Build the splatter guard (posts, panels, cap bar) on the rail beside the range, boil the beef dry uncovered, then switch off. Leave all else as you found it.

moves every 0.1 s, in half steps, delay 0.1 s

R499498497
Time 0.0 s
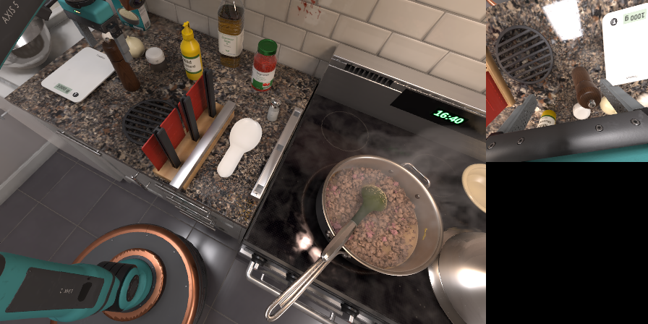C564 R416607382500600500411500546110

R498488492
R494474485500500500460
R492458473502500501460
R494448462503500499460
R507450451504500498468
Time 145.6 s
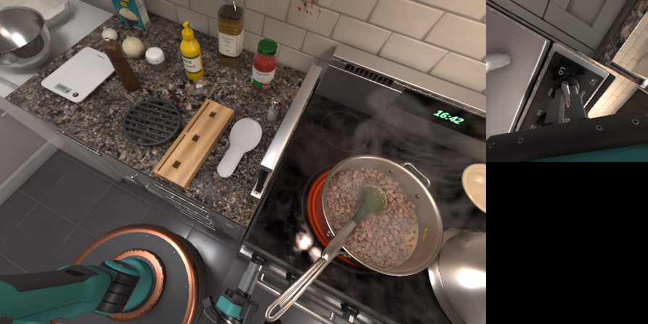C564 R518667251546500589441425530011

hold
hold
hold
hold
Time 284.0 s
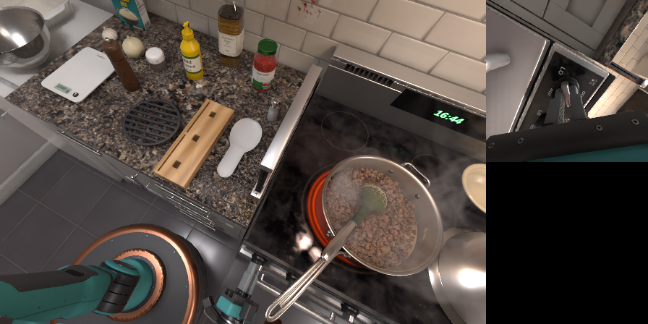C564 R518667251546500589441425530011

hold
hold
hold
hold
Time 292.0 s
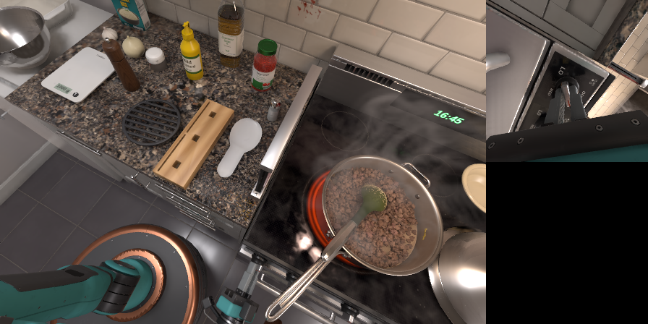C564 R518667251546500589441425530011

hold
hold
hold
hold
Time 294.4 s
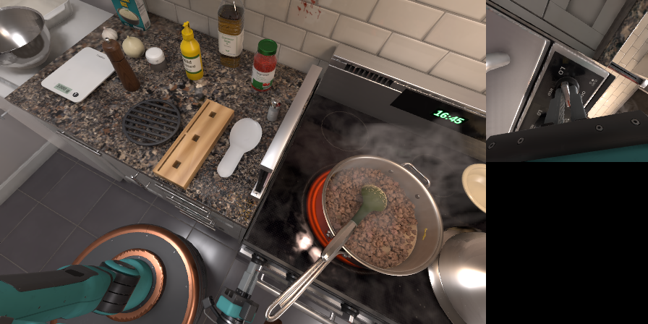C564 R518667251546500589441425530011

hold
hold
hold
hold
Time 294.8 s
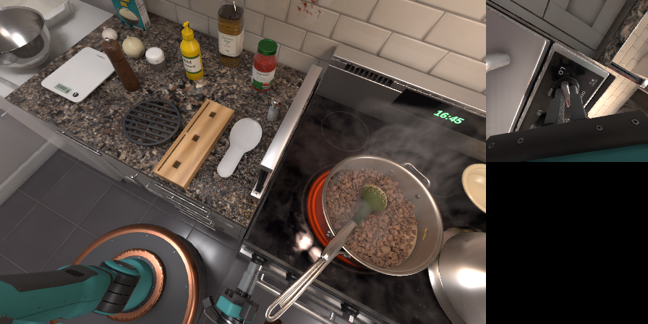C564 R518667251546500589441425530011

hold
hold
hold
hold
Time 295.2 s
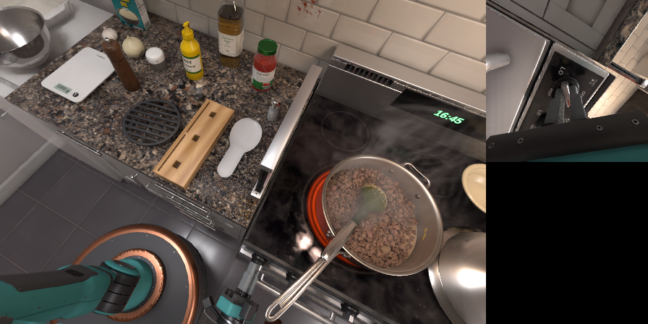C564 R518667251546500589441425530011

hold
hold
hold
hold
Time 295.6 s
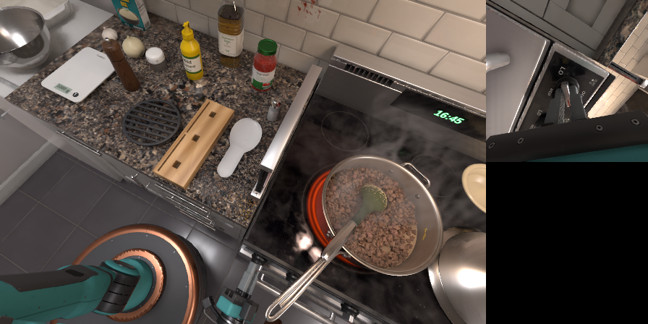C564 R518667251546500589441425530011

hold
hold
hold
hold
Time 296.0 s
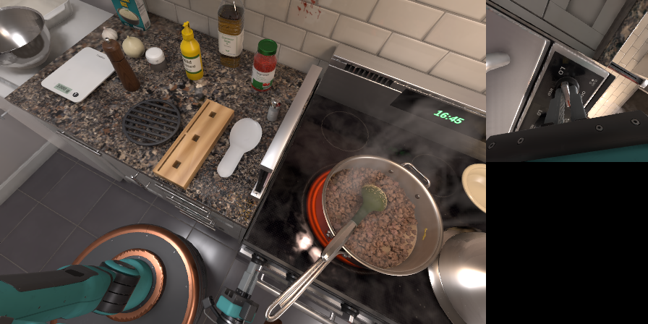C564 R518667251546500589441425530011

hold
hold
hold
hold
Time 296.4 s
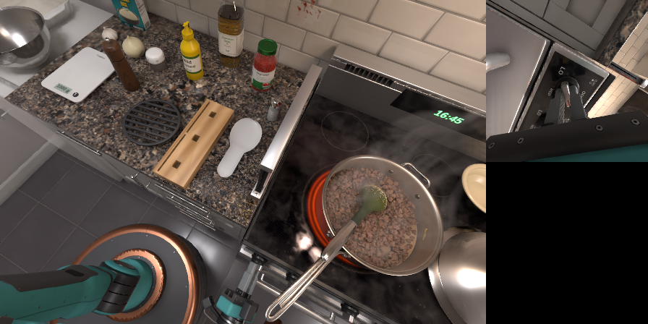C564 R518667251546500589441425530011

hold
hold
hold
hold
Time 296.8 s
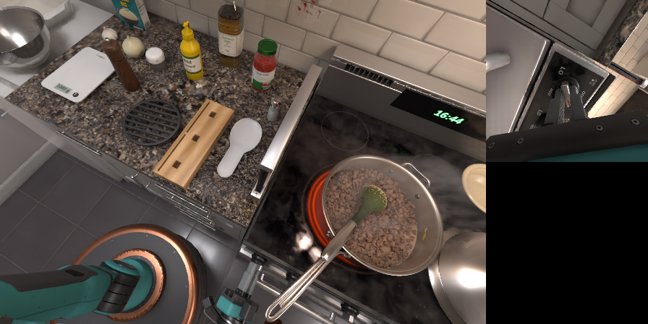C564 R518667251546500589441425530011

hold
hold
hold
hold
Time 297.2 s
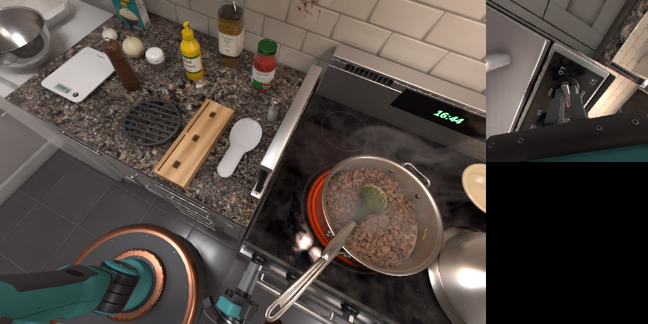C564 R518667251546500589441425530011

hold
hold
hold
hold
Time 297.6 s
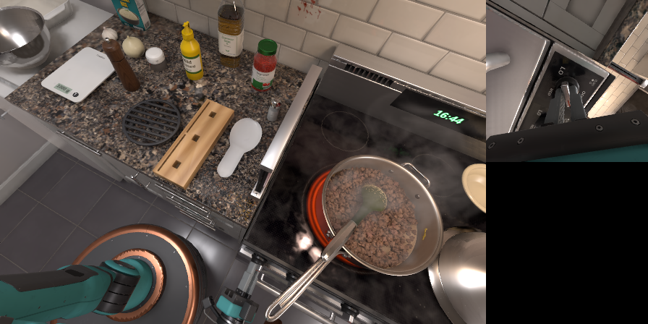C564 R518667251546500589441425530011

hold
hold
hold
hold
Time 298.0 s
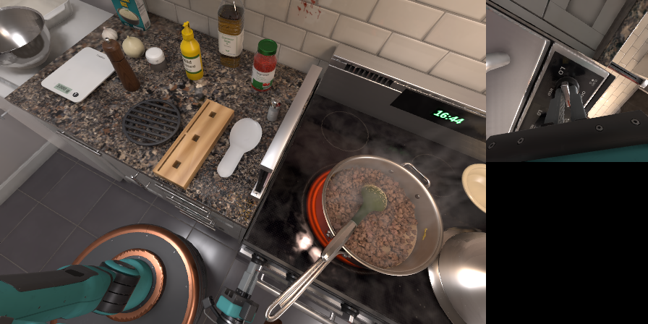C564 R518667251546500589441425530011

hold
hold
hold
hold
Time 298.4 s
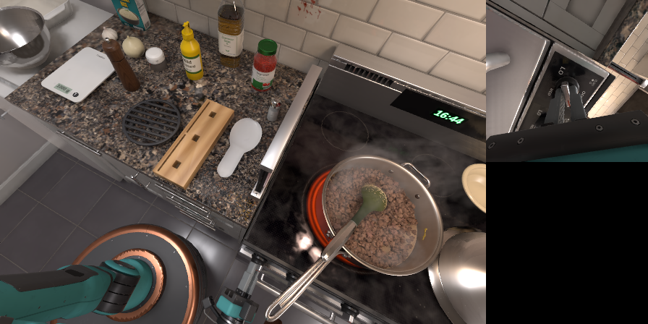C564 R518667251546500589441425530011

hold
hold
hold
hold
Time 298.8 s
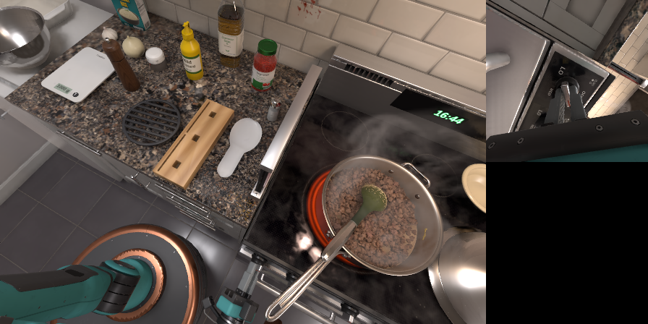C564 R518667251546500589441425530011

hold
hold
hold
hold
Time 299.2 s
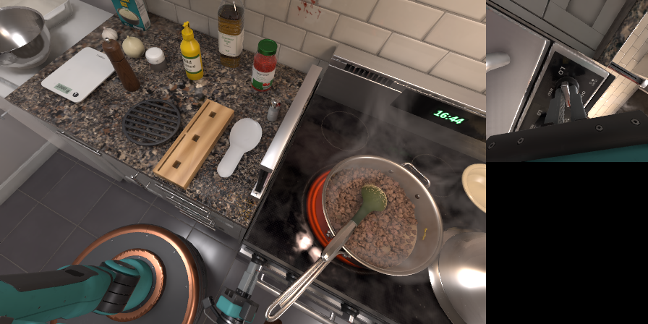C564 R518667251546500589441425530011

hold
hold
hold
hold
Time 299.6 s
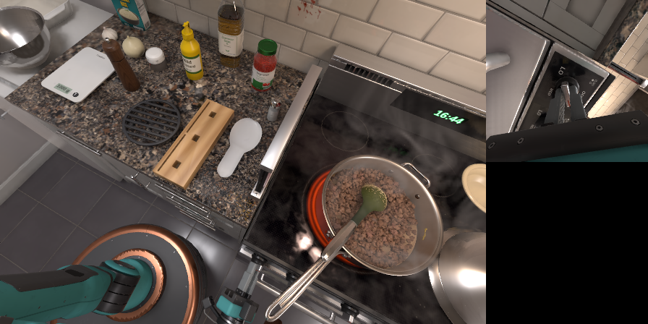C564 R518667251546500589441425530011

hold
hold
hold
hold
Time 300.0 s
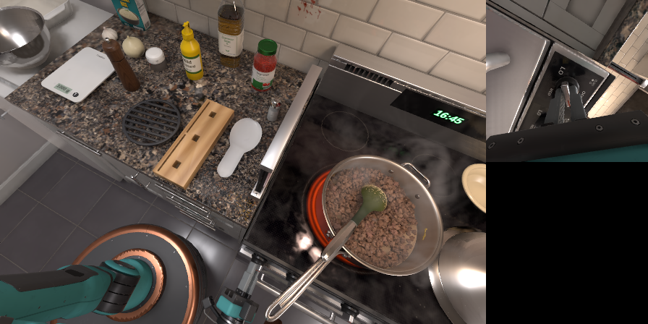C564 R518667251546500589441425530011

hold
hold
hold
hold
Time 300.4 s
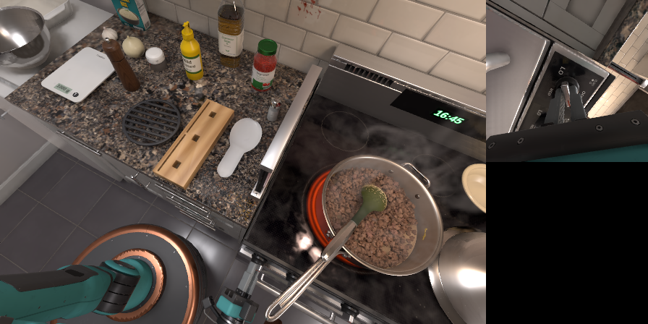C564 R518667251546500589441425530011

hold
hold
hold
hold
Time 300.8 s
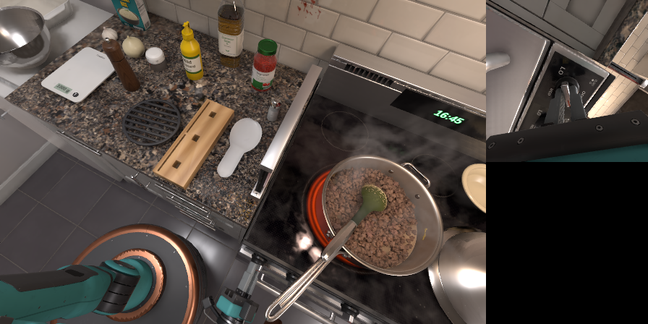C564 R518667251546500589441425530011

hold
hold
hold
hold
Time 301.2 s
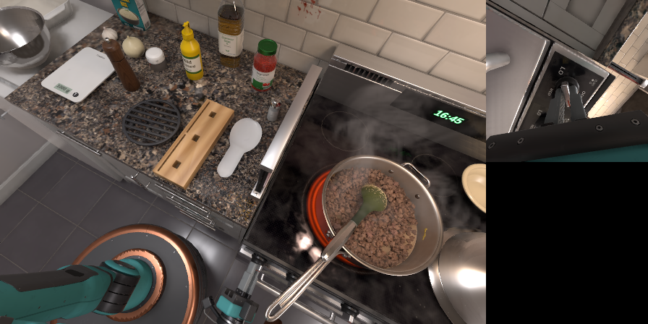C564 R518667251546500589441425530011

hold
hold
hold
hold
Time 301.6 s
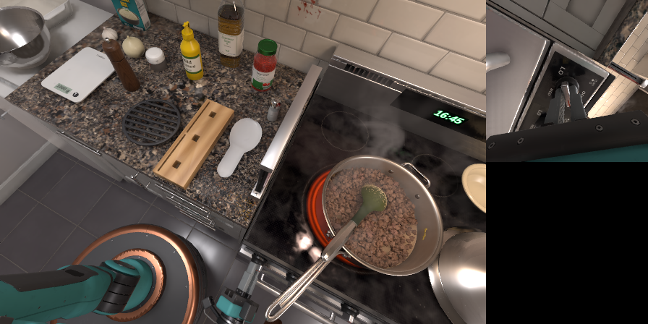C564 R518667251546500589441425530011

hold
hold
hold
hold
